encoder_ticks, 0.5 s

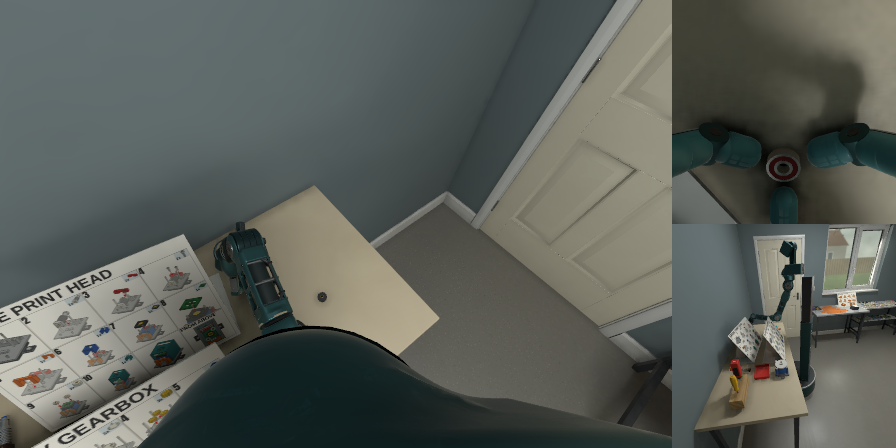R joints -14 16 84 23 -67 146, 507 151 0, -1 2 -100, -69 -72 -1, 34, tips 0 -25 137, 22 13 137, -22 13 136. Torso joints 752. Base. Camera 100 -17 785, 55 -13 -82, -23 -97 0
1887,2233,3003,2308,1290,3707,34,0,-25,137,22,13,137,-22,13,136,752,0,0,2048

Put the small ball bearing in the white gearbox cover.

1887,2233,3004,2308,1290,3707,16,0,-19,136,13,7,137,-14,8,137,752,0,0,2048
